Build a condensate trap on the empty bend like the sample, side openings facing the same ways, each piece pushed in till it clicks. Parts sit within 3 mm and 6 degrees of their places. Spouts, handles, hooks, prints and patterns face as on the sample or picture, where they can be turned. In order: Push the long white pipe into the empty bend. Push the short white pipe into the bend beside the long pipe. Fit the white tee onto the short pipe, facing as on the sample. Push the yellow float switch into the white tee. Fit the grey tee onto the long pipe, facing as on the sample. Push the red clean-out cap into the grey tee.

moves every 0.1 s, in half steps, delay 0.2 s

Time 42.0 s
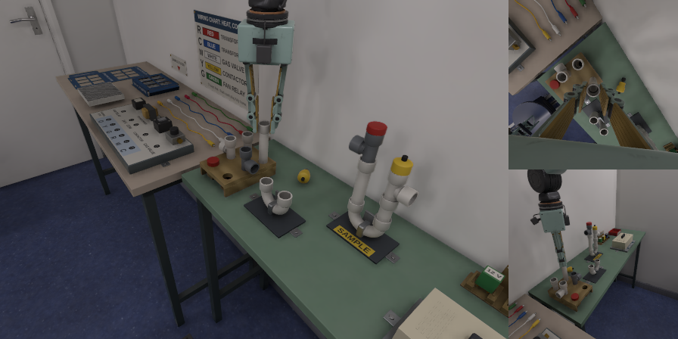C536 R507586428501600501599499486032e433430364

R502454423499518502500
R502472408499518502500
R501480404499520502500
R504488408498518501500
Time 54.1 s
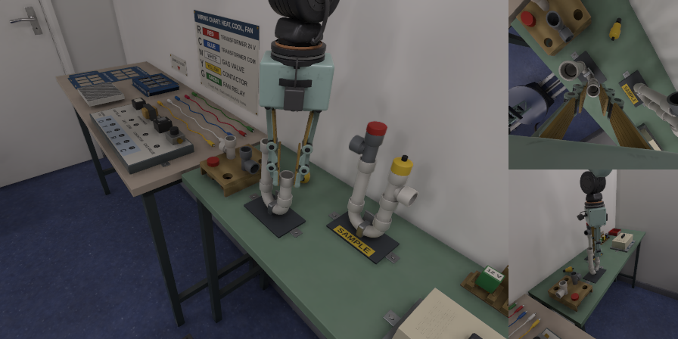C536 R518594379500600500599500487031e447425340

hold
R502518499
R502500499
R500496500
hold
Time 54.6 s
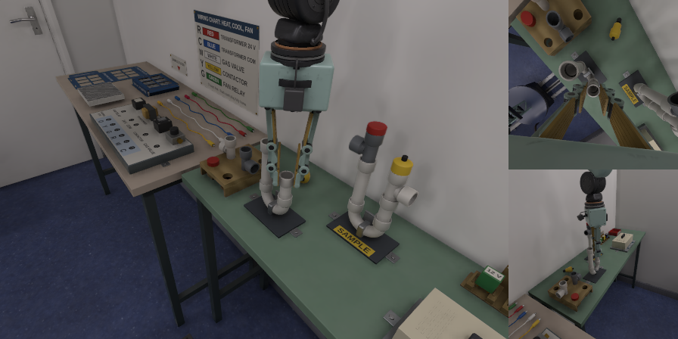C536 R518595379500600500599500487031e446425340

hold
R502498499500500500512
R502500499
hold
hold
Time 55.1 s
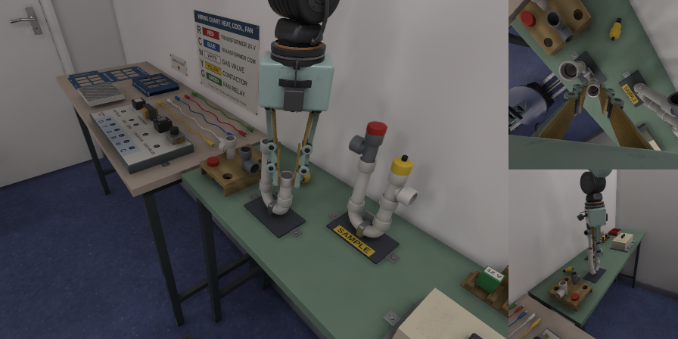C536 R518595379500600500599500487031e446425340

hold
hold
hold
hold
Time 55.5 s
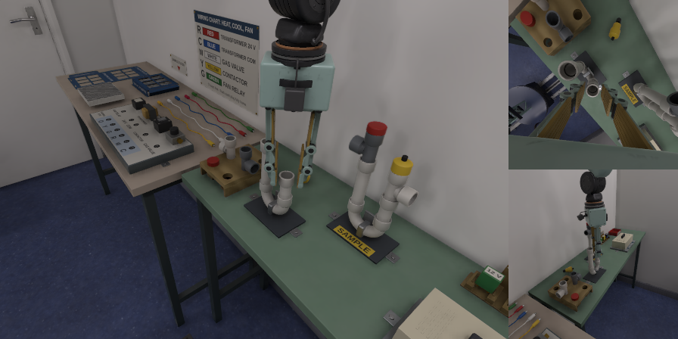C536 R518595379500600500599500487043e446425340

R500480500
R500454500500498500511
R498426501
R500410500499496502500
R500400500499494502500
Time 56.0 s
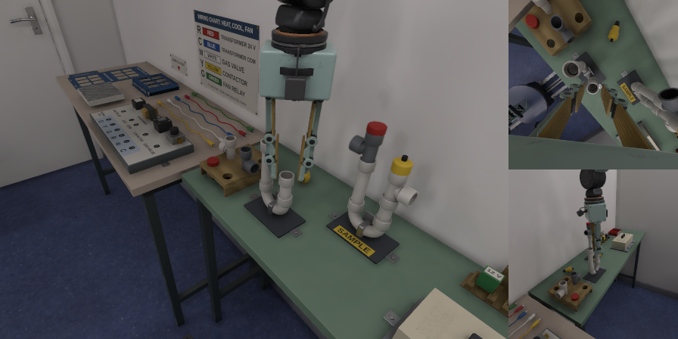C536 R518585379501600500599499487043e443419338

R498402507500492500500
R480430532500492500500
R464466559499490502500
R455508578499490502500
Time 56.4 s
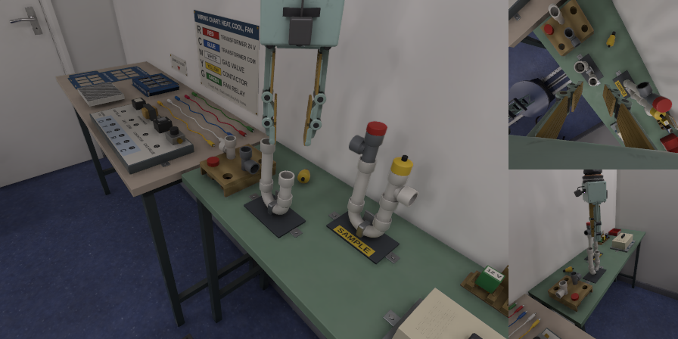C536 R516565382501600500600499493055e434409335

R450534582499490502500
R448546582500490500500
R450544582502490499500
R449542580502492501500
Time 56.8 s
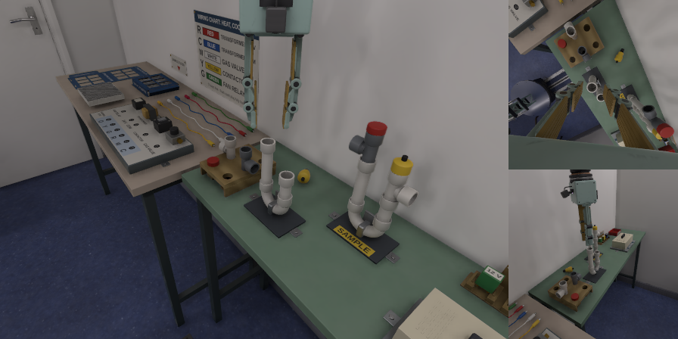C536 R506570399500600499600500501055e430412347

R449544580502492501500
R449544580502490499500
R449542580502492499500
R451544579502492501500
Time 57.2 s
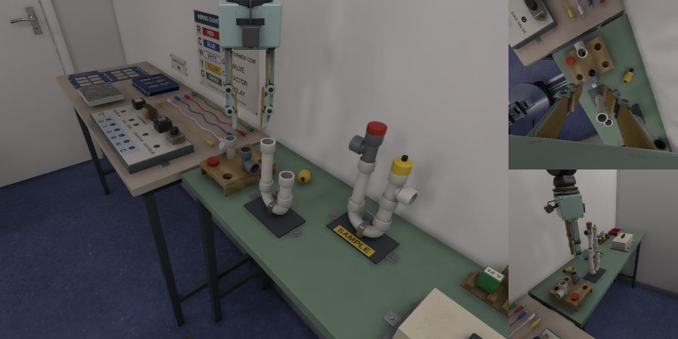C536 R494580417500600499600500508055e427418360

R456546574504492501500
R467546554
R480542532
R491532513
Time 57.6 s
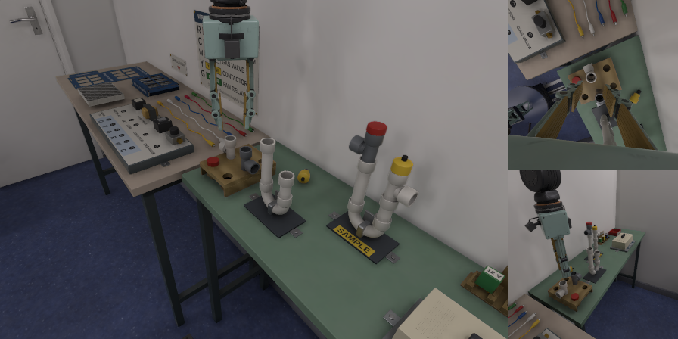C536 R485590432500600499599500512054e423426371

R499518502
R500508500502498499500
hold
hold
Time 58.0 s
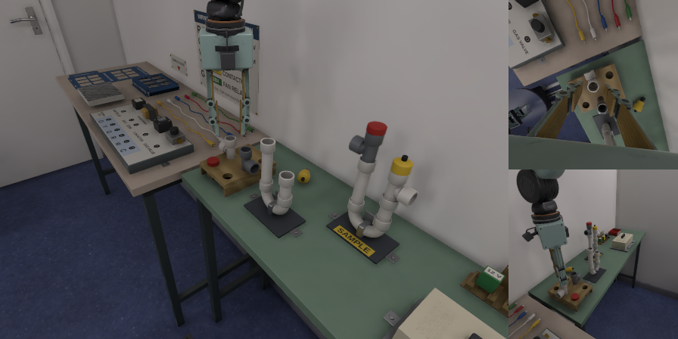C536 R484595434500600500599500513055e424428373

hold
R499512498
R499524498
R500530500
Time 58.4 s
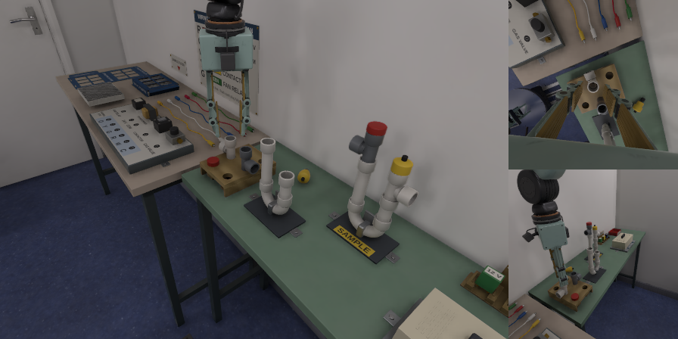C536 R483596434500600500599500513054e424429373

R500528500
R500524500
R500518500
R500510500
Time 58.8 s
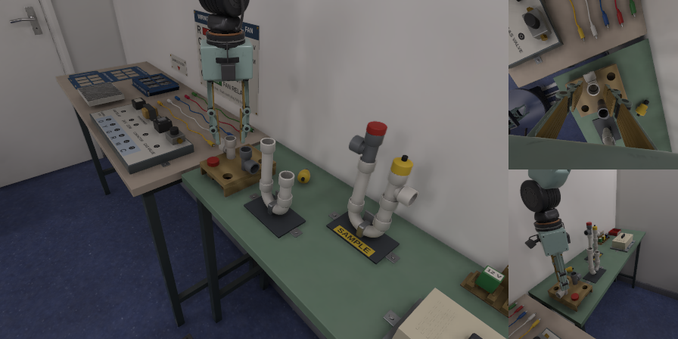C536 R483602434500600500599500513055e426433375

hold
hold
R500500500500500500465
hold
hold
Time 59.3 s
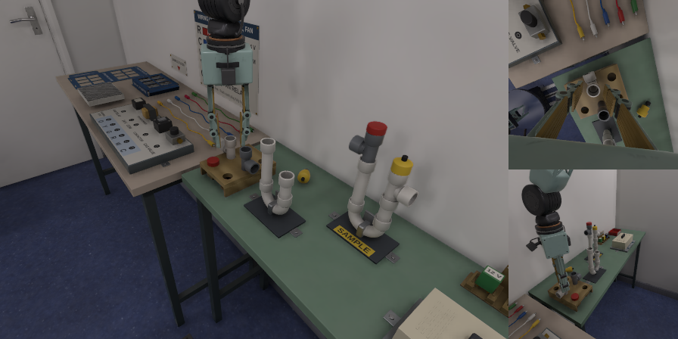C536 R483603434500600500599500513055e426433375

hold
hold
hold
hold
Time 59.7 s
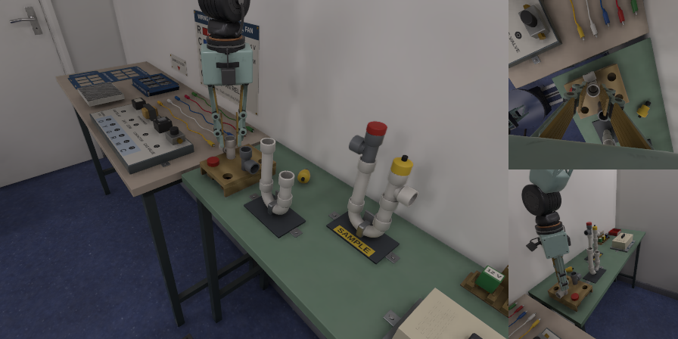C536 R483603434500600500599500513033e426433375

hold
hold
hold
R500478500
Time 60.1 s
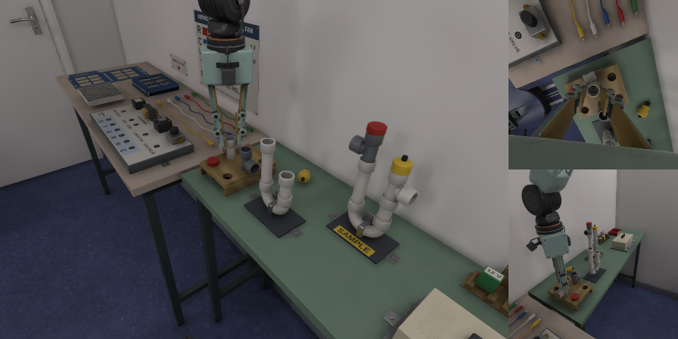C536 R483603434500600500599500513032e426433375

R500452500500504500500
R503426495500524500500
R508414490501546502500
R511414478499558502500
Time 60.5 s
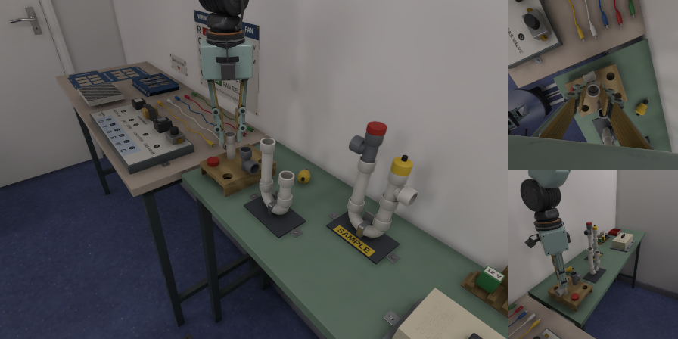C536 R484596434501600500600499509032e424427372

R517422471499564502500
R522436467499566502500
R525444462499566502500
R524450460498564501500
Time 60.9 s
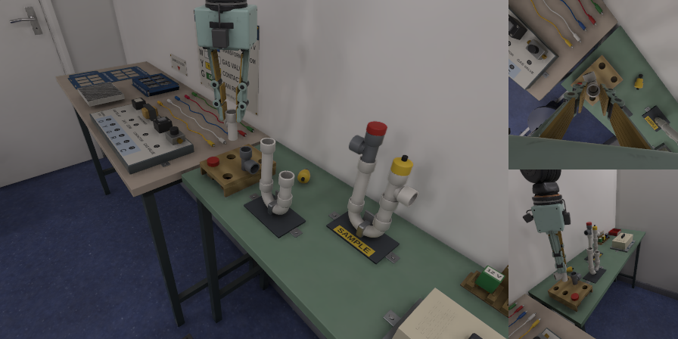C536 R486578429501600501593500464032e421417364

R526456458498564501500
R526460458498564501500
R526462458498564501500
R528466457498566501500
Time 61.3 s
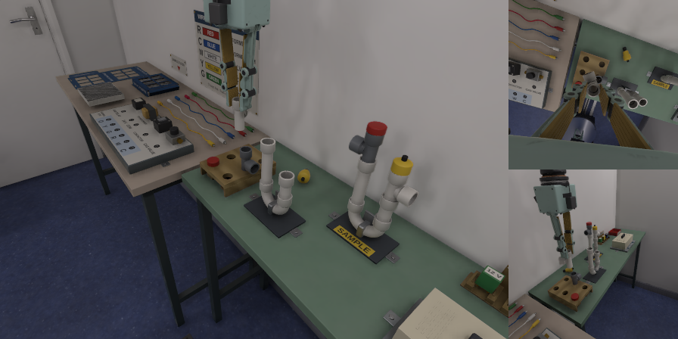C536 R492567420500600501564500423032e422411356

R528466457500566500500
R527470455500564500500
R527472455498564501500
R531474454498566501500
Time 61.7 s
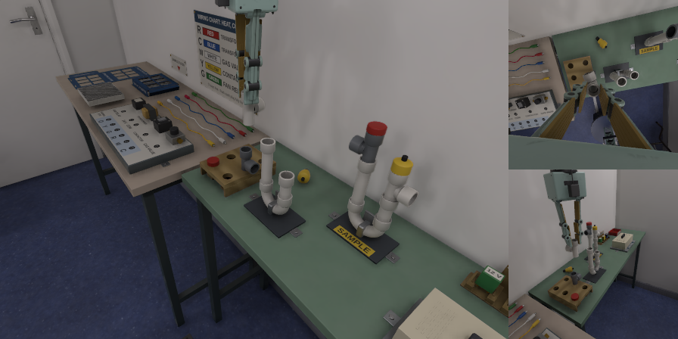C536 R498560410500600501519501402032e423406349

R531476452498566501500
R530478450498564501500
R532482450500564500500
R535488447500566500500
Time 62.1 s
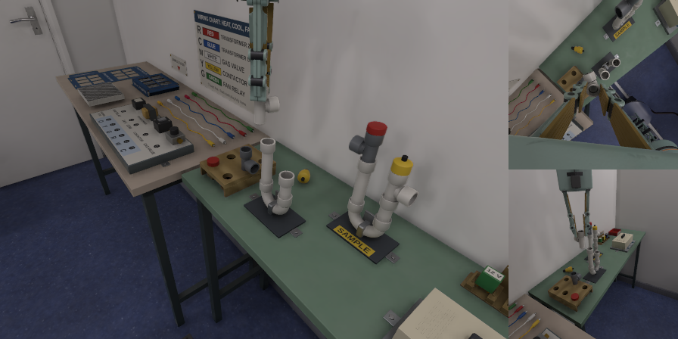C536 R505554400500600501468500405032e425404342

R534496443498566501500
R534512443498564499500
R533532447498564499500
R526556458498564499500
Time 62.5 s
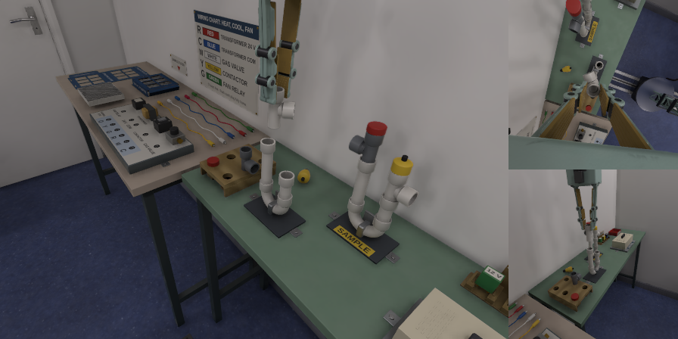C536 R512552388499600501426500433032e429403335

R519572470499562498500
R510572485499548498500
R504558493499532498500
R501540498499516498500
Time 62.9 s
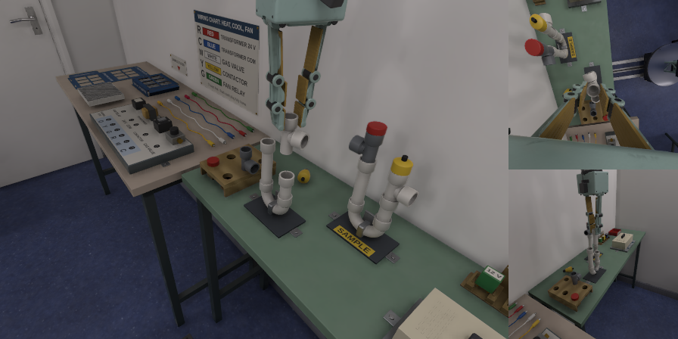C536 R518565379499600500403499474032e436410334

R500520500
R498508501
R498502501500500500500
R500500500
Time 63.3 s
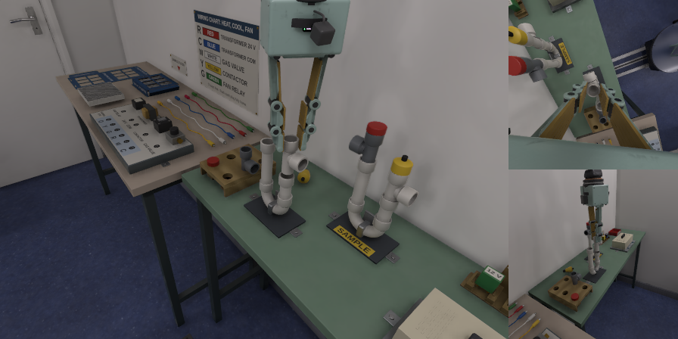C536 R518573379500600500401500485032e438412335

hold
hold
R500504500500502500500
R499508502
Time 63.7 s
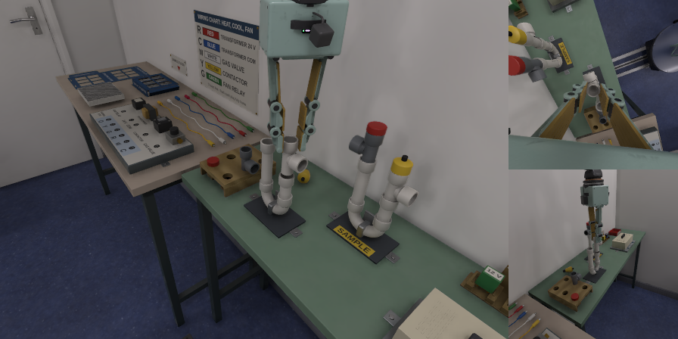C536 R518573379500600500401500485032e438413335

R499514502498502501500
R500514500
R500518500499500498500
R500522500
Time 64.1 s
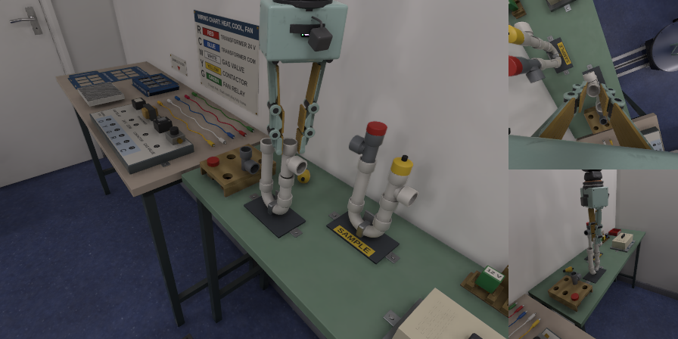C536 R518575379500600499401500486032e439414336

R500526500
R500528500
R500530500
R500538500
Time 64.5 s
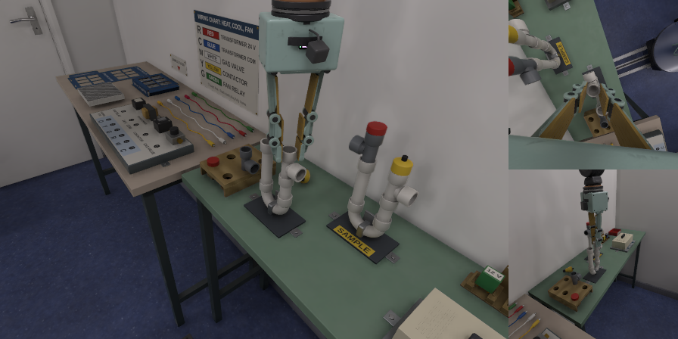C536 R518579379500600500401500486032e441416337

hold
hold
R500518500
R500500500
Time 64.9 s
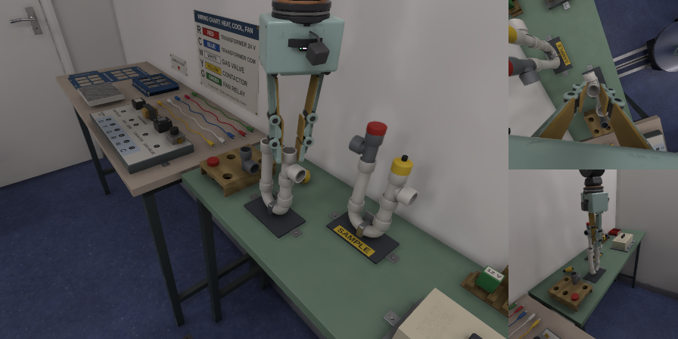C536 R518579379500600500401500486032e441416337

R498494501
hold
R500494500
hold
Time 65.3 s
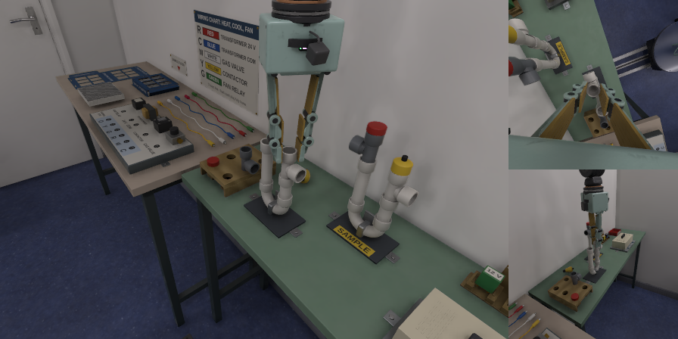C536 R518579379501600500401501486032e440416337

R500494500500500500511
R500496500
R500500500
hold
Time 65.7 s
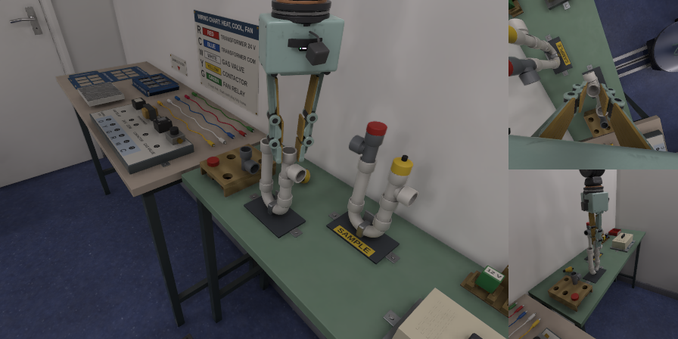C536 R518579379501600500401501486035e440416337

hold
hold
hold
R500480500
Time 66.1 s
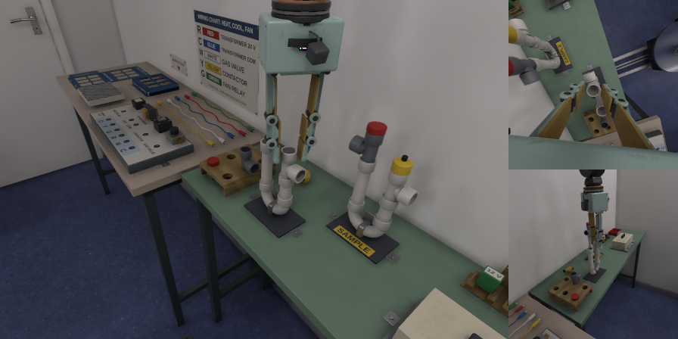C536 R518579379500600500401500486043e440416337

R501456502500502500503
R503430512502506499500
R512426528504512499500
R522468552506516500500
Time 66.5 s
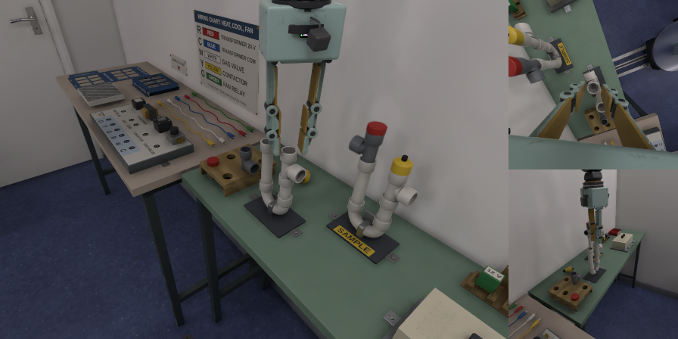C536 R518570380501600501401501488046e437411335

R534520574508518500500
R538562579508520500500
R532574572510522497500
R530578566514522496500
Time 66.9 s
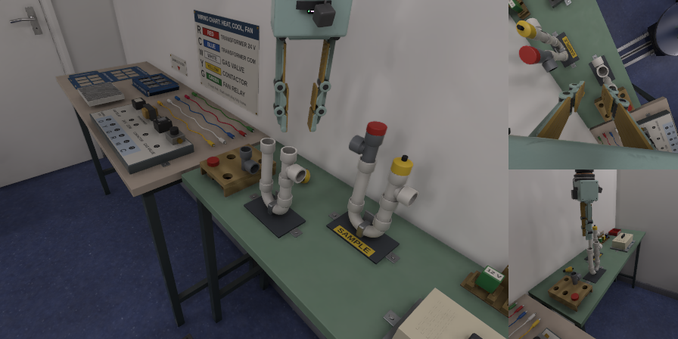C536 R524571394501600505400501502046e440418341

R527582563514522496500
R527586561514522496500
R526588559514520496500
R525588553512518497500
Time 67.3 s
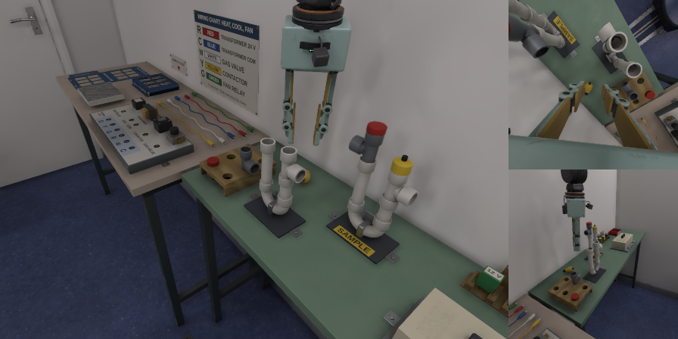C536 R531588408503599511402501519046e448433348

R521586546512516497500
R513576532509512495500
R508560514507508496500
R503538503
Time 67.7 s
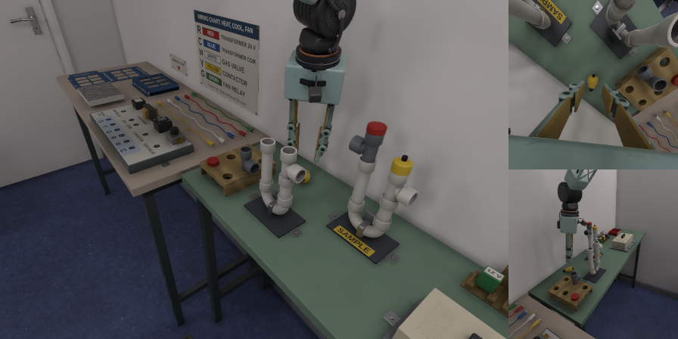C536 R535606418505599516405499531046e453448354

R499524498
hold
R499504498
hold
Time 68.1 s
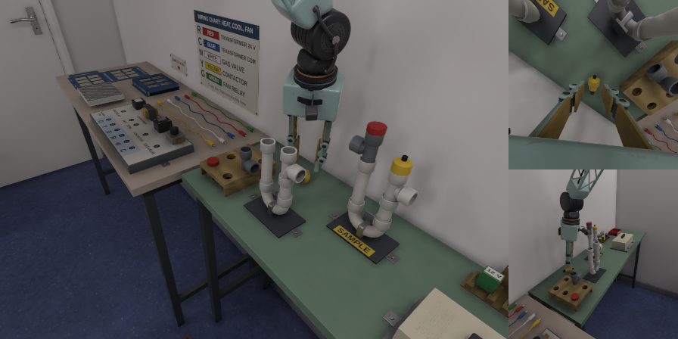C536 R535612418506598518405500532046e455451355

hold
R498514499
R497528495
R498536492
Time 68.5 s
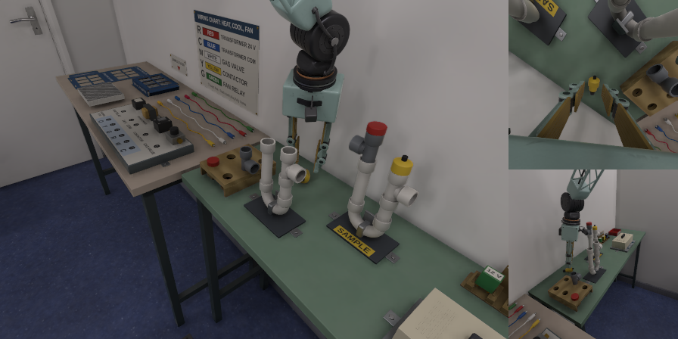C536 R535613417506598518405500532046e455452355

R498532492
R498526494
R498522494
R499512496
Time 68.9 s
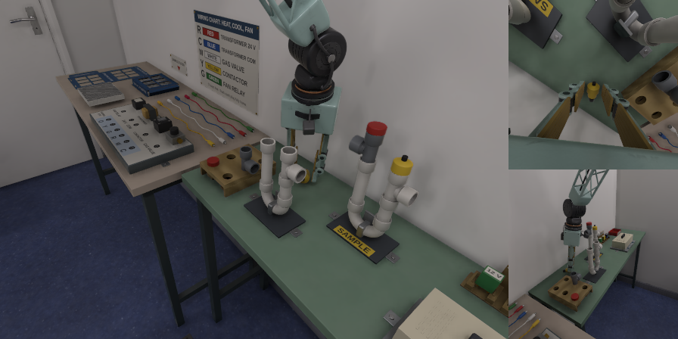C536 R535620416506598518405500532046e457456355

hold
R498500501
R498500501500500500473
hold
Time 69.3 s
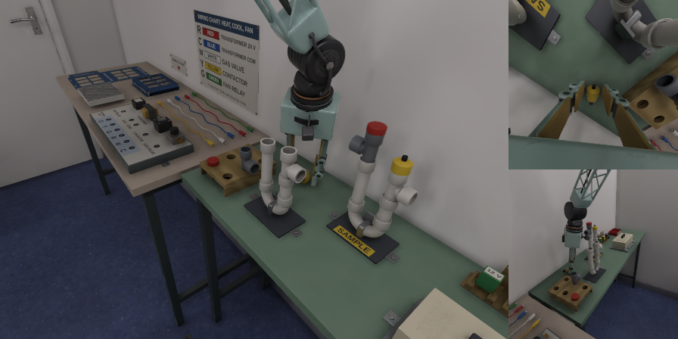C536 R534621415506598519405500532046e457456355

R500500500
hold
hold
hold
